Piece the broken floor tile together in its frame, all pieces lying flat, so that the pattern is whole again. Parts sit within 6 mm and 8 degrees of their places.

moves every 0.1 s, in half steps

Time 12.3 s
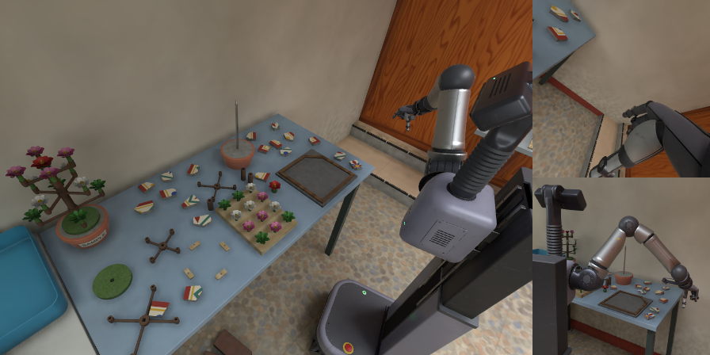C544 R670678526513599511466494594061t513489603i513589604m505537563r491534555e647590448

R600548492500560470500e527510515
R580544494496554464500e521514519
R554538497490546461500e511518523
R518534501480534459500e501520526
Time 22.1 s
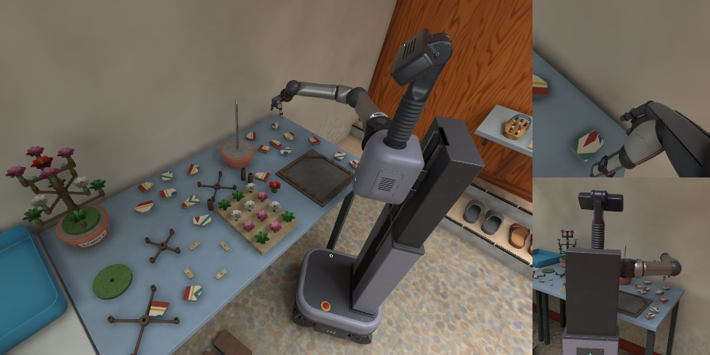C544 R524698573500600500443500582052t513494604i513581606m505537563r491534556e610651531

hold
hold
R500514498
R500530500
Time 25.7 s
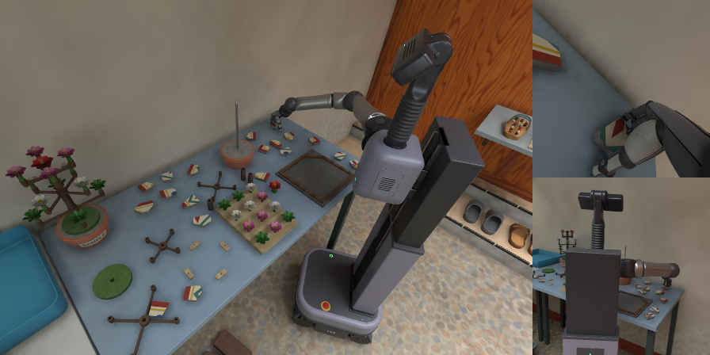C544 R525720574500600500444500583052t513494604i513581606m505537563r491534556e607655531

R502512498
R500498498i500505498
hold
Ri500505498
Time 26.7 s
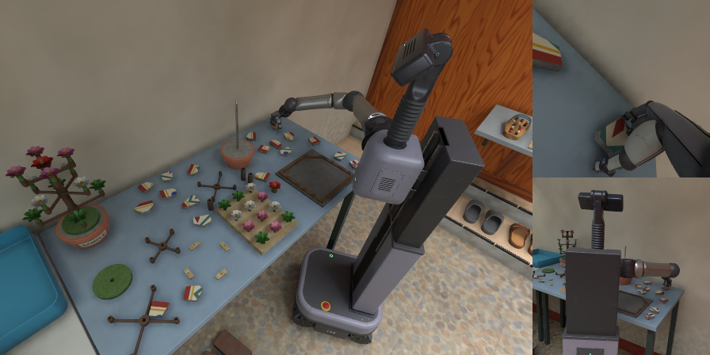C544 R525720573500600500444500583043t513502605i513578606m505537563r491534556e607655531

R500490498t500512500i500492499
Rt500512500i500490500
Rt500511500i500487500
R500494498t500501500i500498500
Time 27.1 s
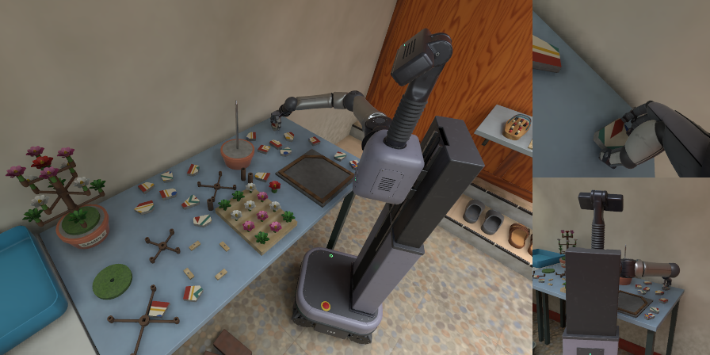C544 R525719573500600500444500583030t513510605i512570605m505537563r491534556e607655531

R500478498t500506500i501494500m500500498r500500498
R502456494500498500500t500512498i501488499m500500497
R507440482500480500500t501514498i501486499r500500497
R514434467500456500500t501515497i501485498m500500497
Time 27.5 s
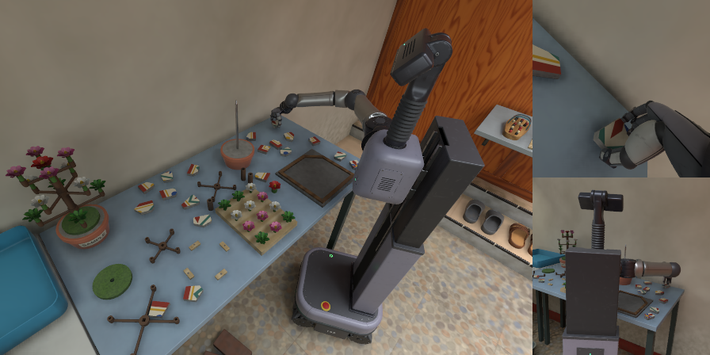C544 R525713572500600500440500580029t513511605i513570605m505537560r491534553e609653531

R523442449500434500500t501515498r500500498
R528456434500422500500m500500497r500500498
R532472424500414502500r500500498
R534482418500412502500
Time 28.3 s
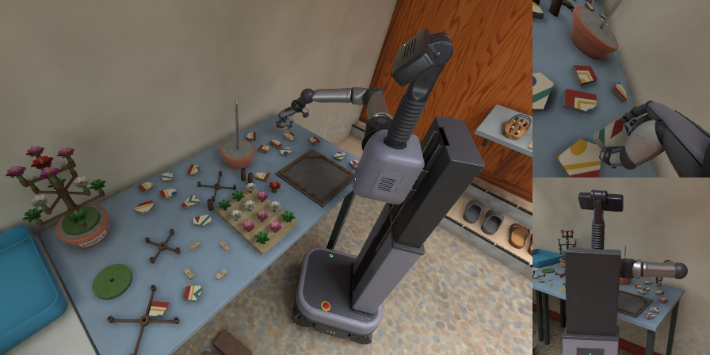C544 R535706550500600500400500503029t513511604i513570605m505537554r491534549e627649530

R533498414498410500500
R533498414500410500500
R535498414500410500500
R535498416500410500500r500501499
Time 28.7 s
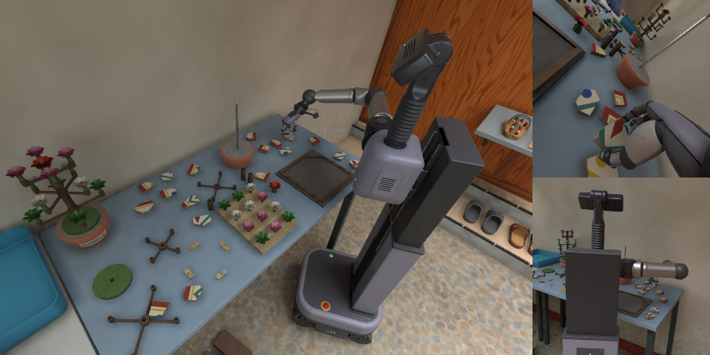C544 R540706537500600500410500457030t513511604i513570605m505538553r491535547e630649529

R535498416498410500500
R535498416498410500500
R533498416498410500500
R533498416500410500500
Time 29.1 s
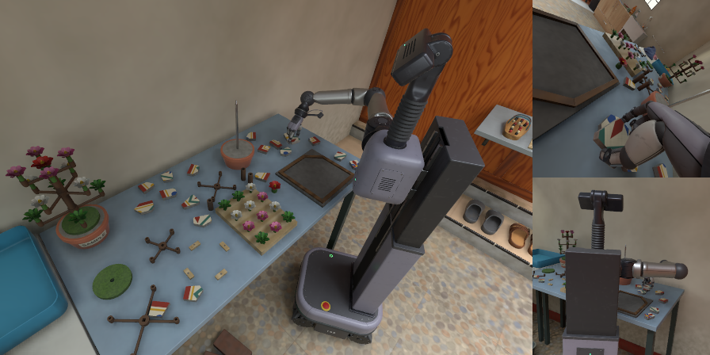C544 R545706524500600500441500420030t513511604i513570605m505538553r491536547e628649530

R533498416500410500500
R535498416500410500500
R535498416500410500500
R535498416500410500500
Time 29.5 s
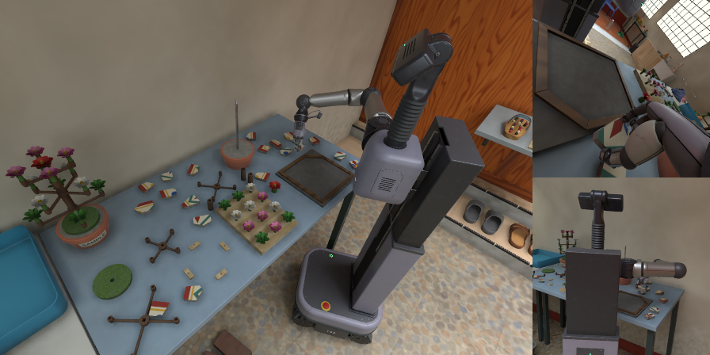C544 R551706511500600500485500401030t513511604i513570605m505538553r491536547e624650531

R535500416500410500500
R536500418500410498500
R535500416500412498500
R534502418500412500500
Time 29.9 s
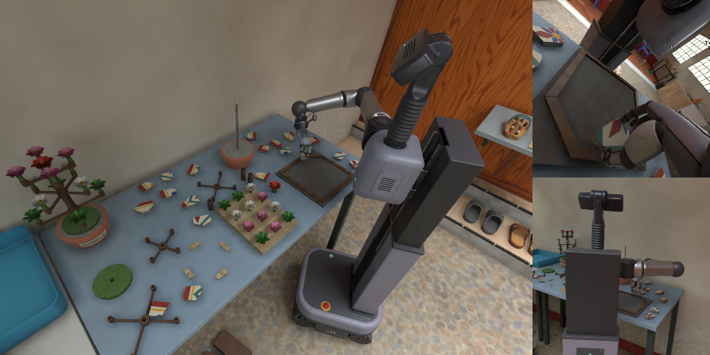C544 R556706498500600500533500406030t513511604i513570605m505538553r491536547e617650531

R534506420500414500500
R532510424500418500500
R525514441500430498500e448522495
R518516457500446498500e460528496
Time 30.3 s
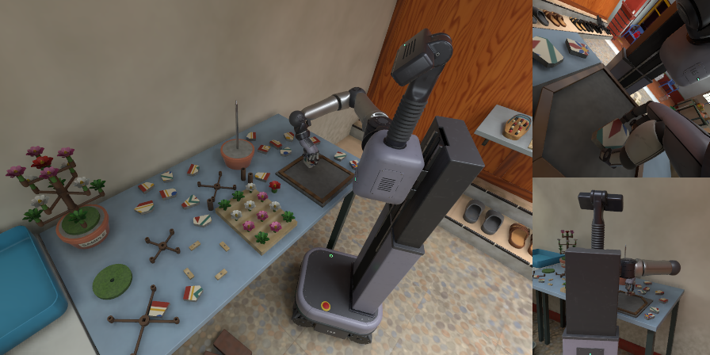C544 R560708487500600500570500428030t513511604i513570605m505538553r491536547e608651531

R511516473498466500500e472520496
Re490510499
hold
R502502498500498500500
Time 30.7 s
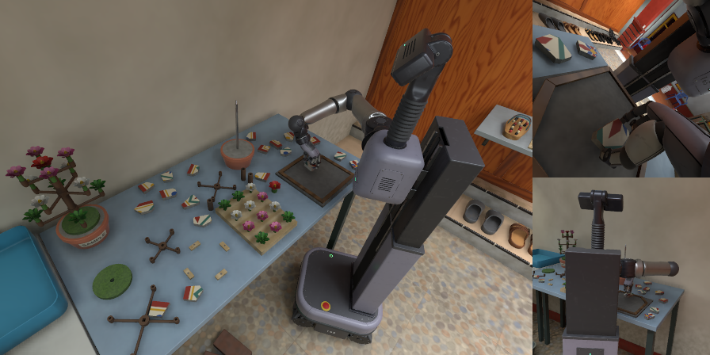C544 R561709484500600499577500436030t513511604i513570605m505538553r491536547e605653531

R500500498
hold
hold
R494484504
R489472511
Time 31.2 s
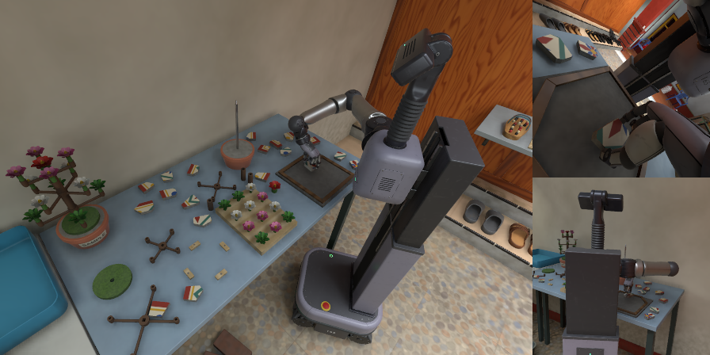C544 R561709485500600500577500437030t513511604i513570605m505538553r491536547e605654531

R485484515
R485506515500500498500
R489516511
R492514506
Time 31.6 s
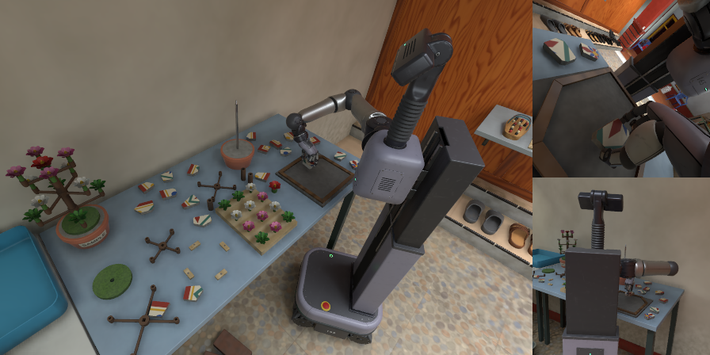C544 R559709487501600499577499437030t513511604i513570605m505538553r491536547e604653531

hold
hold
R500500498
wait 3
R506502494
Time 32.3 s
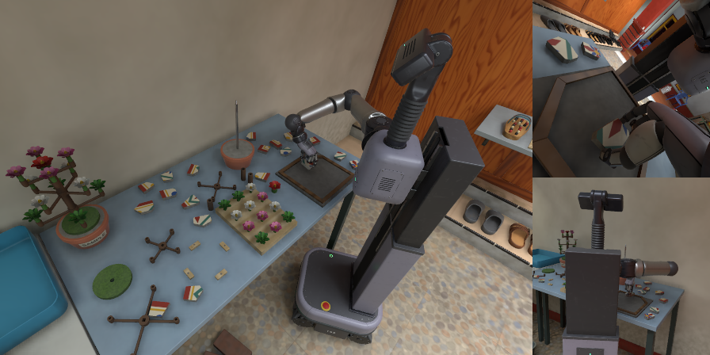C544 R559710488501600499577499437030t513511604i513570605m505538553r491536547e603654531

R509504489500500502500
R513506485
R513506485
R511506487502500502500
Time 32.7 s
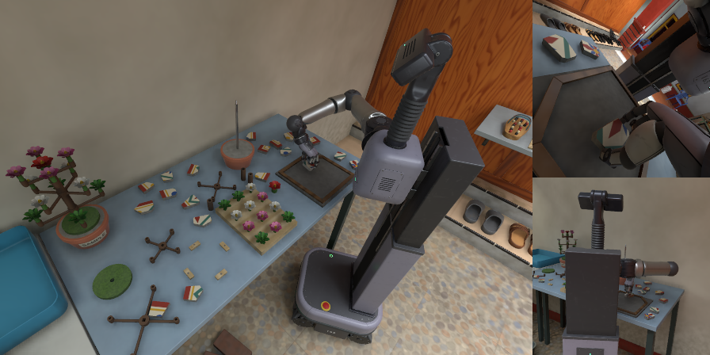C544 R560710486500600499577500437030t513511604i513570605m505538553r491536547e604654531

R507506490
R506508494
R504512494
R502512496
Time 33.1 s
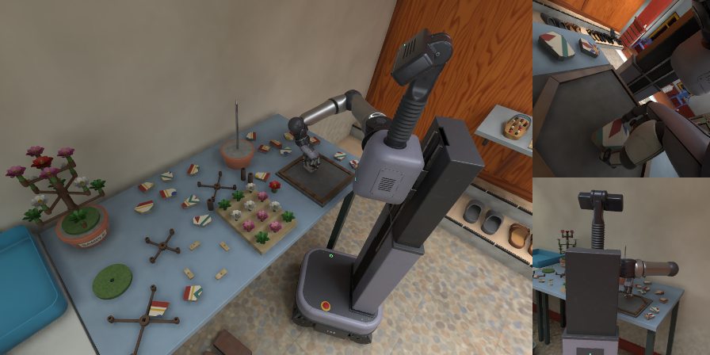C544 R561712485499600500577501437030t513511604i513570605m505538553r491536547e605654531

R500512498
R498510498
R500512498
R500512498
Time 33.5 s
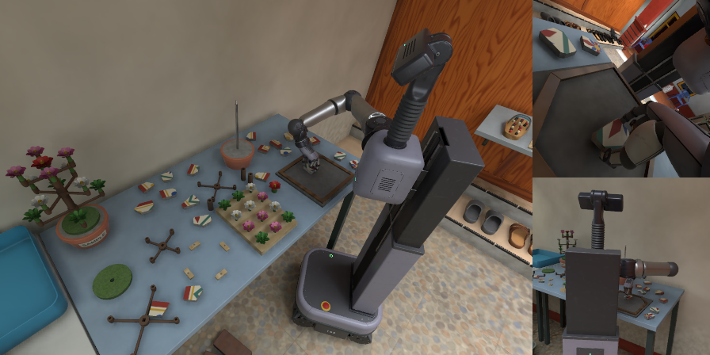C544 R561714485499600500577501437030t513511604i513570605m505538553r491536547e604654531

R500512498
hold
hold
hold
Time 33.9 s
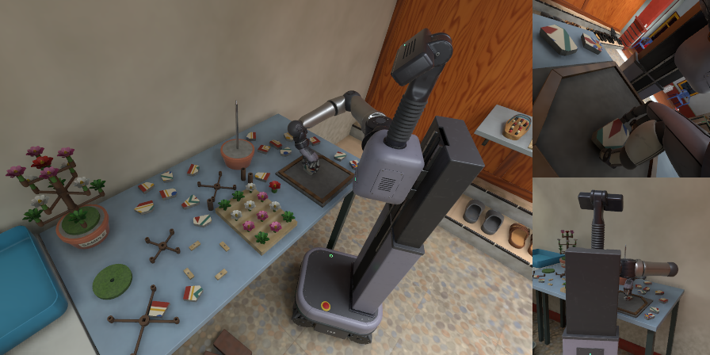C544 R561716485499600500577501437030t513511604i513570605m505538553r491536547e604655531

hold
hold
R500500500
R500502500
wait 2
R500486498
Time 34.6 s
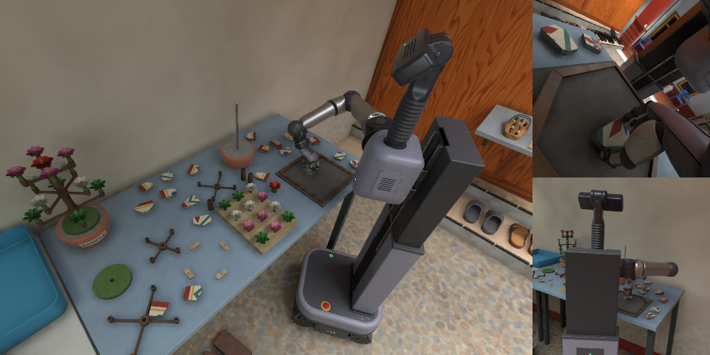C544 R561716485499600500577501437030t513511604i512570605m505538553r491536547e604655531

R498468500
R494448506
R489440511500500502500
R487462513
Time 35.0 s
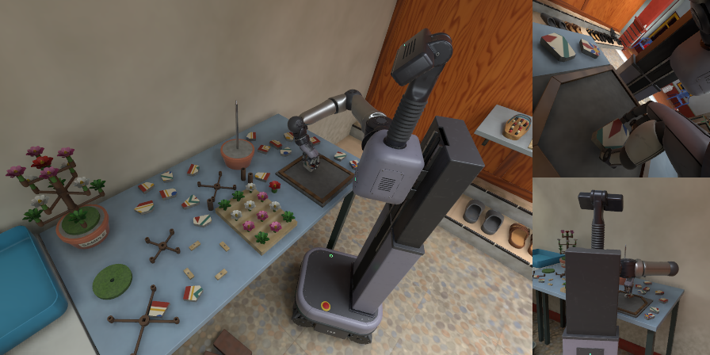C544 R560710486499600500577501437030t513511604i512570605m505538553r491536547e605653531

R489492511500500502500
R492510506
R496512502
hold
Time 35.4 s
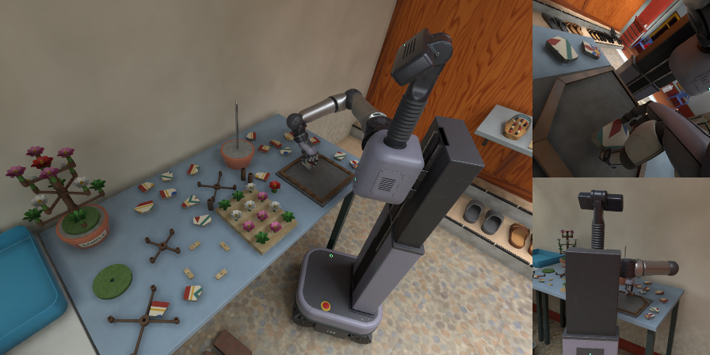C544 R559709487498600500577501436030t513511604i512570605m505538553r491536547e604653531

hold
R500502498
hold
hold
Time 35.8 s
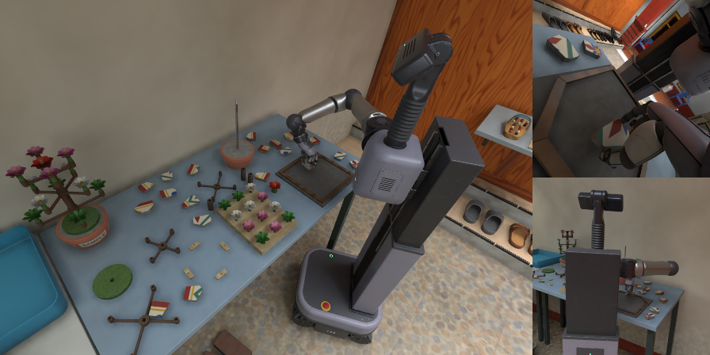C544 R559710487498600500577501437030t513511604i512570605m505538553r491536547e604653531

R500498498
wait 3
R504502494
R507504490
R511506487
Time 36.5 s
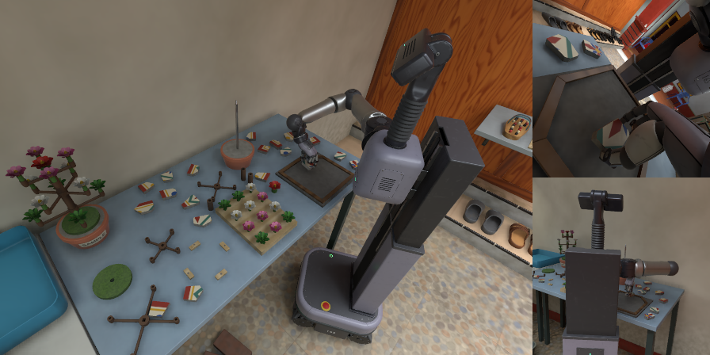C544 R559710487498600500577501437030t513511604i512570605m505538553r491536547e604653531

R511506487
R511506489
R507504490
R506508492
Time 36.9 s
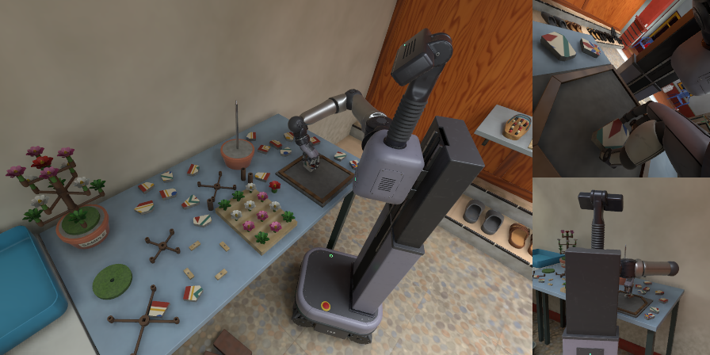C544 R561711485498600500577501437030t513511604i512570605m505538553r491536547e605653531

R502510494
R502512498
R500512498
R500512498
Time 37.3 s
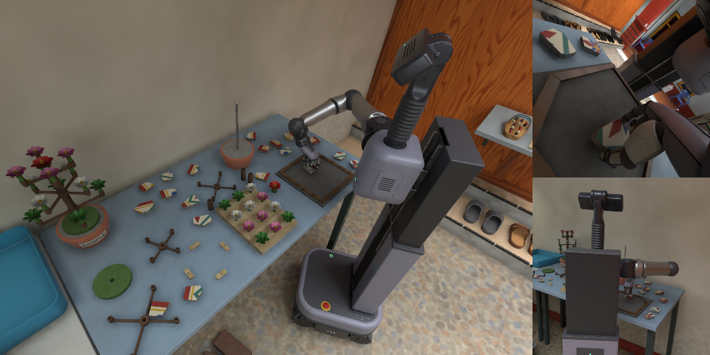C544 R561713485498600500577501436030t513511604i512570605m505538553r491536547e605654531

R500512498
R500512498
R500510498
R500508498
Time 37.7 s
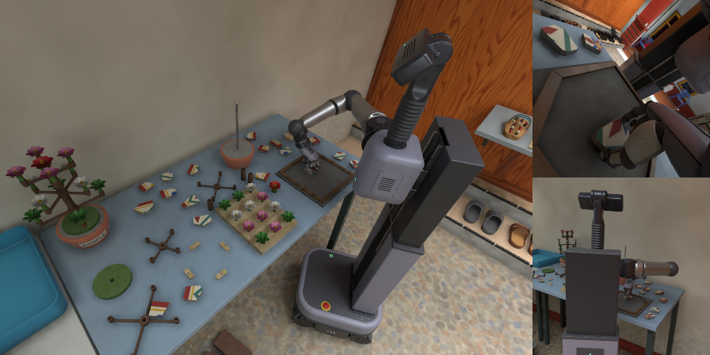C544 R561715485498600500577501436030t513511604i512570605m505538553r491536547e604654531

hold
hold
hold
Rt501508500i500493500
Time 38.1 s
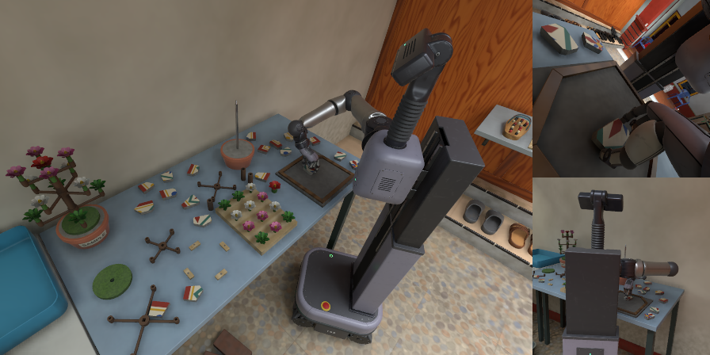C544 R561716485498600500577501437030t513511604i512570605m505538553r491536547e604654531

R500502500t500501500i500500501
Rt500499500i500502500
R500496498t500498500i500502500e504508500
R498476500t500496500i500503500
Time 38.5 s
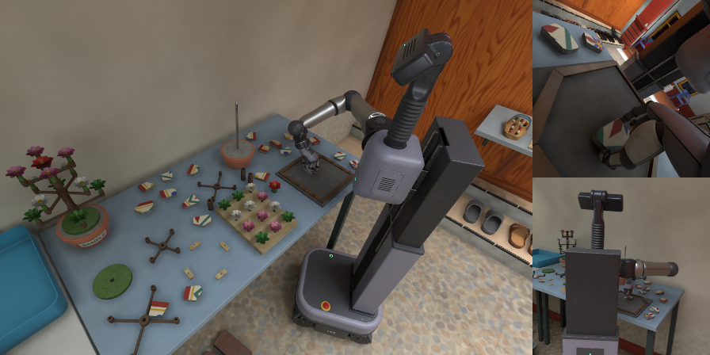C544 R561716485498600500577501437034t513509605i512572605m505538553r491536547e604654531

R494456504500504500500t500494500i500504500m500499502r500499502
R475446519500522500500t500496500i500502500m500499506r500499504
R456448536500542500500m500499507r500499504
R437460554500564500500r500499505
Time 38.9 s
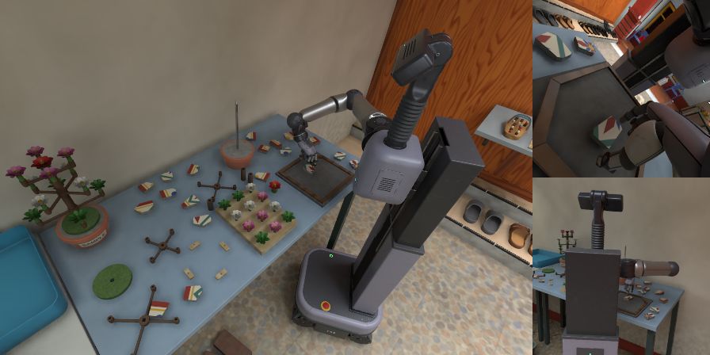C544 R557708489498600500569501427039t513504605i512575605m505536559r492535551e606653531

R427474564500576500500m500500504r500499505
R424486568500582500500
R424494568500584500500
R422498568500584500500r500500501
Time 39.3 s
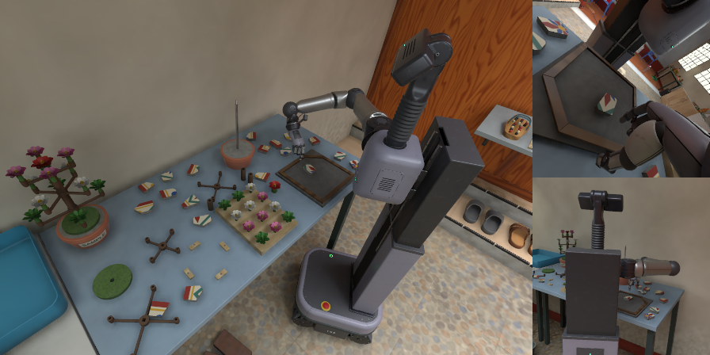C544 R545706499499600501531501405039t513504605i512575605m505536562r492534555e607652531

R422498570500584500500m500500501
R422498570500584500500
R422498570500584500500
R422498570500584500500
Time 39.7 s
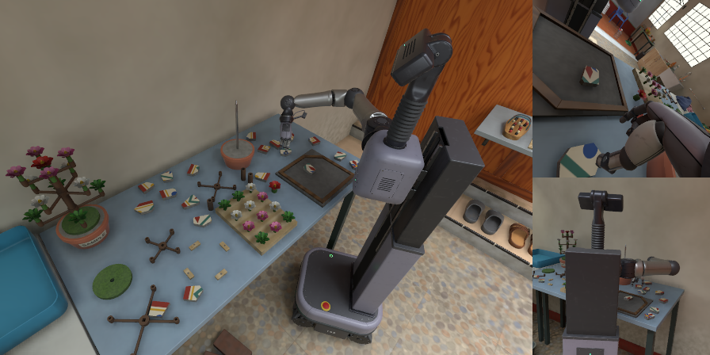C544 R533706511500600500486500401039t513504605i512575605m505536563r492534555e606652531

R422498570500584500500e488508497
R422498570500586500500
R422498568500586500500
R422500568502586502500
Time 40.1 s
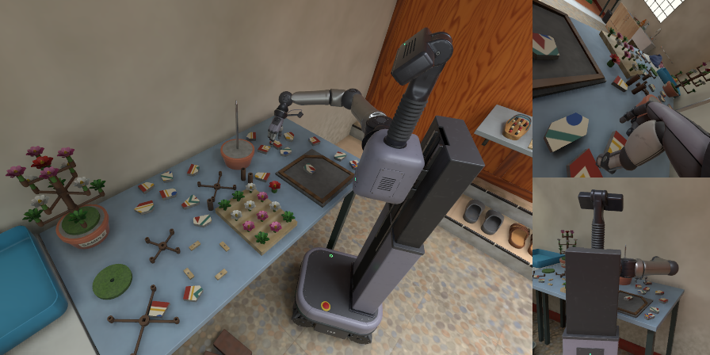C544 R521706522501600500443500418039t513504605i512575605m505536563r492534555e604652531

R422498568502584502500
R422498570502584502500
R422498570500584502500
R422498570500584502500
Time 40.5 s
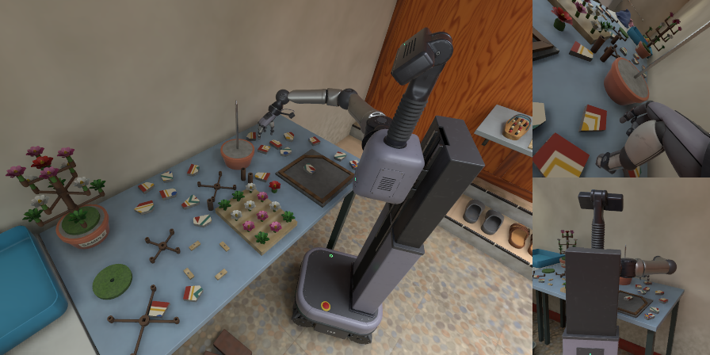C544 R509706533501600500413501451039t513504605i512575605m505536563r492534555e600652530

R422498568500584502500
R424498566502582502500
R429500562502578502500
R441502551502566502500e451502483
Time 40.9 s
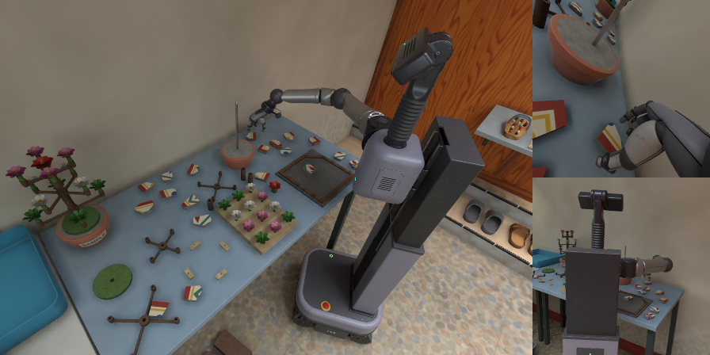C544 R497706544500600500400500493039t513504605i512575605m505536563r492534555e592651528

R454504539502550502500
R473506524500532500500
R487502511
hold
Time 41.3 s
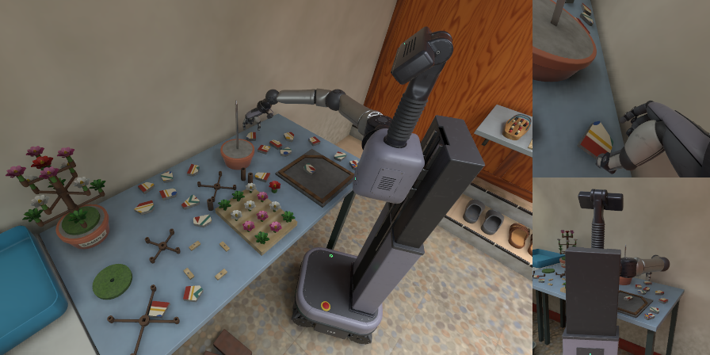C544 R492707548500600499401500511039t513504605i512575605m505536563r492534555e586652526

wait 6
R502496498
hold
hold
R502516498
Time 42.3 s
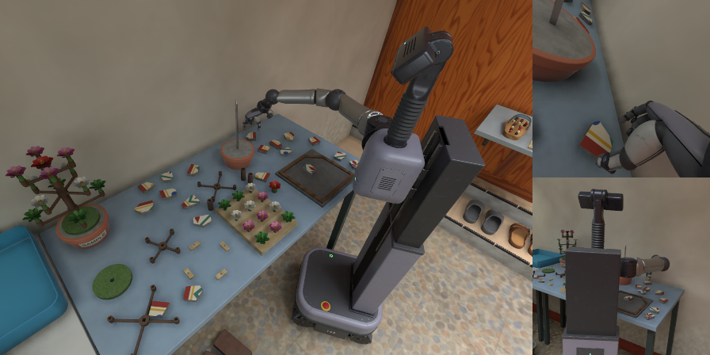C544 R492707548500600500401500512039t513504605i512575605m505536563r492534555e586652526

R502532498
R504550496
R502552498
R502548498
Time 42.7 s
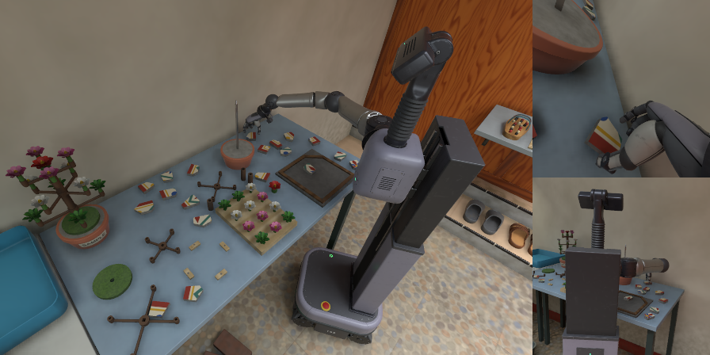C544 R493714548500600499401500512039t513504605i512575605m505536563r492534555e585654526

R502536498502500500500
R502522498
R502510498
hold
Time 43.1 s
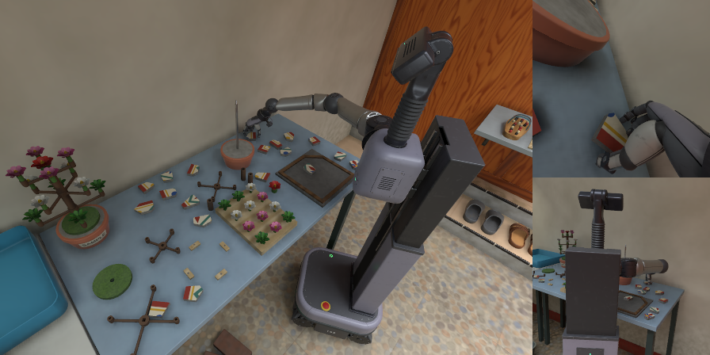C544 R493718548500600500401500512039t513504605i512575605m505536563r492534555e584656525

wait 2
Rt500507500i501493500
Rt500511500i501489500
Rt500510500i500489500
Rt500509500i500488500
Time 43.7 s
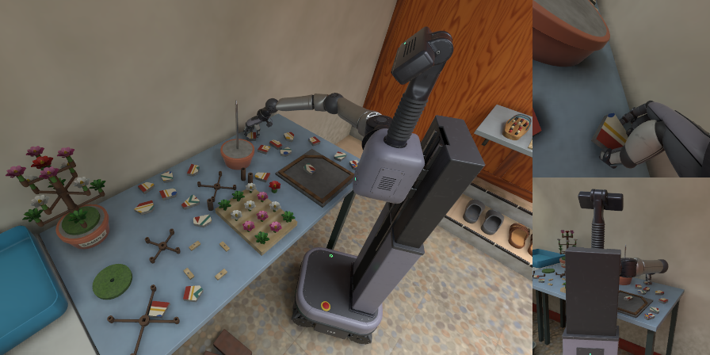C544 R493718548500600500401500512027t513512605i513567606m505536563r492534555e584656525

Rt500500499i500497500
R502494498t501506499i501493499m500500498r500500499
R502476498t501512498i502488497m500500497r500500497
R504450498500498500500t501514498i502488497
